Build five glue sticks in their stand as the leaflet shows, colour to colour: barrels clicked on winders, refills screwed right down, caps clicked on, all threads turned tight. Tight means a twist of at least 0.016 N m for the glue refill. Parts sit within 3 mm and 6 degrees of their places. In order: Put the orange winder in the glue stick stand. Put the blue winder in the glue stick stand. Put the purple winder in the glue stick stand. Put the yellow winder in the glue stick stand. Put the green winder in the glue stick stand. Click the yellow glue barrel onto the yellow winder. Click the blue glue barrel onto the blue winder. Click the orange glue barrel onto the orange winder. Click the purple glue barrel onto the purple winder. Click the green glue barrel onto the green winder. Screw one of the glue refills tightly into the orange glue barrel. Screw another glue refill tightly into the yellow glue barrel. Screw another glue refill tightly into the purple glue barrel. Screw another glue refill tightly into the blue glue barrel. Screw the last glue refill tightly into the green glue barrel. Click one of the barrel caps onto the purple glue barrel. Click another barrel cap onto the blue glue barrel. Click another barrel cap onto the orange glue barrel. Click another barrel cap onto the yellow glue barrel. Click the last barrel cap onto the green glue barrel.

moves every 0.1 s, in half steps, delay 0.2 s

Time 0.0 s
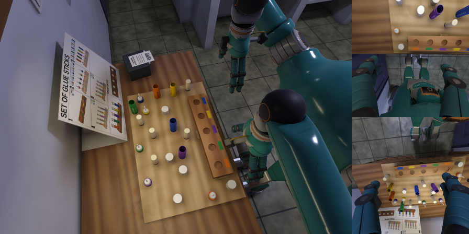C561 R544619361500600500519500402126t500425646i512574647m488574647e550580434 L550633296501600499481501598126t500575645i512426647m488426647e570587226

hold
B500498500
B501494501
B503488501
B504482502
B506477502
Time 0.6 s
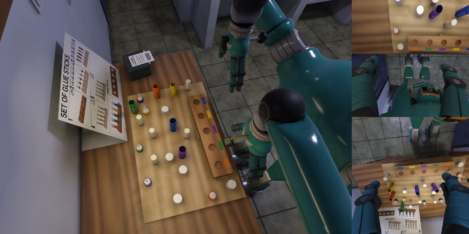C561 R543619362500600501519501402126t500425646i512574647m488574647e549580435 L550633297500600500481500598126t500575645i512426647m488426647e570587227

B507473503
B507469503
B507467504
B508466504
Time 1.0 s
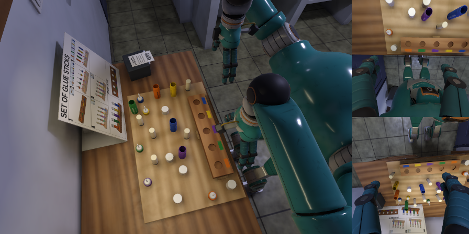C561 R538619372500600501520501402126t500425646i512574647m488574647e544580443 L545633307501600500480500598126t500575645i512426647m488426647e566587235

B508465504
B508465503
B507468503
B507471503
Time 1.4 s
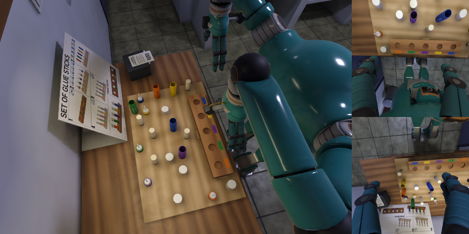C561 R532619385500600500521500402126t500425646i512574647m488574647e537580456 L539633320501600500479501598126t500575645i512426647m488426647e561587248

B506474503
B505479502
B503484502
B502490501
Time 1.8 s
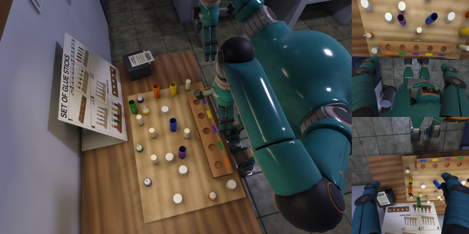C561 R526619396500600500522500402126t500425646i512574647m488574647e530580468 L534633331501600499478501598126t500575645i512426647m488426647e557587260

B501496500
hold
hold
hold
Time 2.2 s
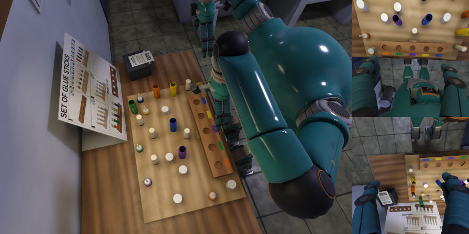C561 R524619399500600500522500402126t500425646i512574647m488574647e528580472 L533633335501600499478501598126t500575645i512426647m488426647e555587264

hold
R472510493500496500500t500503500i500497500m500497500 L501508472t500497500i500503500m500503500
R443524484500492500500t500512500i500489500m500489500 L501518438t500488500i500512500m500512500
R419544475500490500500i500488500m500488500 L502538410t500488500i500512500m500512500
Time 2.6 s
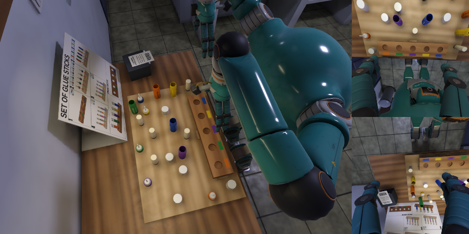C561 R524619399500600500522500403126t500425646i512574647m488574647e528580472 L533633334501600499478501598126t500575645i512426647m488426647e555587264

R405562472500488500500t500510499i500489499m500489499e465526475 L504556396t500489500i500511500m500511500
R399572474500484500500t500507499i500490499m500490499 L504566390t500493500i500511500m500511500
R399572474498484502500t500506500i500489500m500489500 L506566390t500494500i500511500m500511500
R399574472498484502500t500506500i500488500m500488500 L506566390t500495500i500511500m500511500e594528452
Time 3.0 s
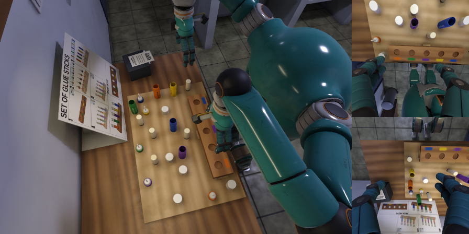C561 R502632393501600501532500405103t500439645i512559647m488559647e519586466 L533644311501600500478500598103t500561646i512441647m488441647e571597247

R397576472498484502500t500506500i500487500m500487500 L504566390t500494500i500511500m500511500
R399574472500486502500t500507500i500488500m500488500e464536453 L504564396500500502500t500493500i500511500m500511500
R399576474500486502500t500508500i500488500m500488500e466534447 L504562402t500492500i500511500m500511500
R401572474498484502500t500509500i500488500m500488500 L503548424t500491500i500509500m500509500
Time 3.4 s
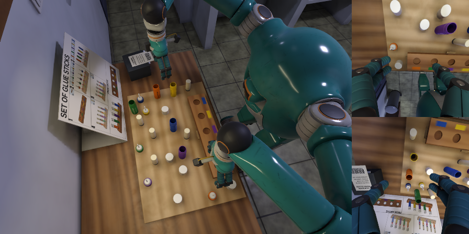C561 R483647388501600500542500409084t500445646i512546646m488546646e512593459 L534657290501600500478500598085t500555646i512453647m488453647e586602240

R409568476498484502500t500509500i500495500m500495500 L502534452t500491500i500505500m500505500
R429558481500488502500t500509500i500495500m500495500 L501520478498500500500t500491500i500503500m500503500
R453542488498492502500t500509500 L500508492t500492500m500502500
R478522495t500502500i500499500m500499500 Lt500499499i500505499m500505499
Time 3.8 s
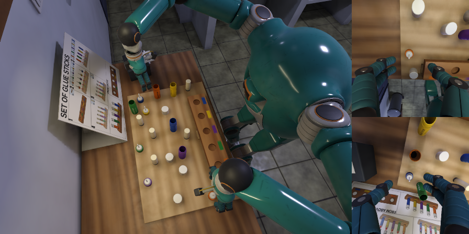C561 R461664383501600500552500415062t500456646i512535647m488535647e504604445 L534667275500600500478500598064t500544646i512462647m488462647e599605237

R494506498500498502500t500508499i500492499m500492499 Lt500489498i500512498m500512498
Rt500503500i500499500m500499500 Lt500496499i500503499m500503499
Rt500505500 Lt500498500i500497500m500497500
hold
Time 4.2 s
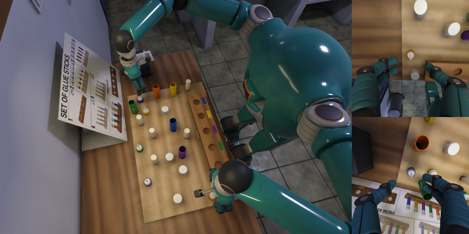C561 R458666382501600500554500416049t500464645i512530646m488530646e503606443 L534667275500600500478500598048t500535645i512470646m488470646e599605237

Rt500502500
L500504502t500496500i500504500m500504500
L502532504t500495500m500504500
L502562506m500504500
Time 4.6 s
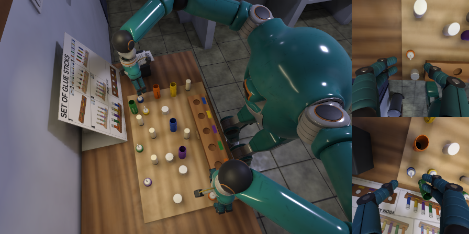C561 R458666382500600500554500416049t500466645i512532647m488532647e503606443 L534668275500600500478500598055t500537645i512465646m488465646e599605237

L502580502t500495500i500504500m500504500
L502582500t500495500i500504500m500504500
L500558500t500495500i500504500m500504500
L500528500t500495500i500504500m500504500
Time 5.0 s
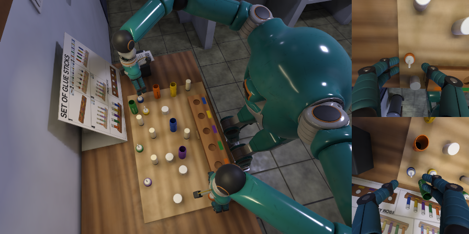C561 R458666382500600500554500416049t500466645i512532647m488532647e503606443 L535681276501600500478500598045t500531645i512470646m488469646e597607236

L500508500t500495500i500504500m500504500
L500502500t500495500i500504500m500504500
Lt500495500i500504500m500504500
Lt500495500i500504500m500504500
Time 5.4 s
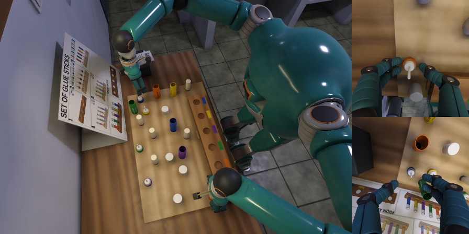C561 R458666382500600500554500416049t500466645i512532647m488532647e503606443 L535687276500600500478500598033t500525645i512475646m488474646e595609236

Lt500495500i500504500m500504500
Lt500495500i500504500m500504500
Lt500501500i500499500m500504500
Lt500499500i500500501m500499500
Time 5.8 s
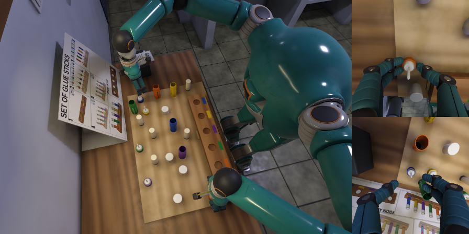C561 R458666382500600500554500416049t500466645i512532647m488532647e503606443 L535687276500600500478500598024t500520646i512478646m488478646e595610236

Lt500495498i500503499m500502499
Lt500490497i500506499m500504499
Lt500492497i500506498
Lm500506499
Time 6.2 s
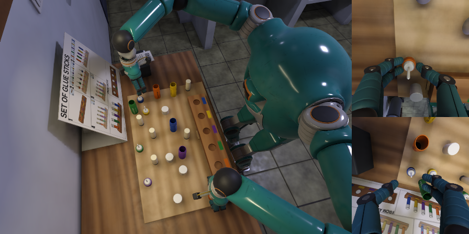C561 R458666382500600500554500416049t500466645i512532647m488532647e503606443 L535687276500600500478500598024t500519645i512478647m488479646e595609236

Li500507498
L500496502t500493498
L502476508m500506498
L507454522
